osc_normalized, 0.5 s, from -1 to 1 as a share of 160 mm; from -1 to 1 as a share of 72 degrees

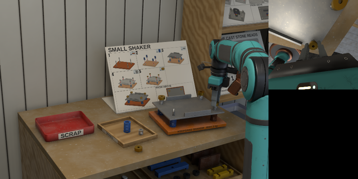R 547 -462 105, 0 0 -100, 28 -96 0, 29. Camera -315 905 762, 65 -67 -36, -71 -71 3

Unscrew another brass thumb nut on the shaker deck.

[-0.004, 0.001, 0.001, 0.001, 0.001, 0.808, 0.99]
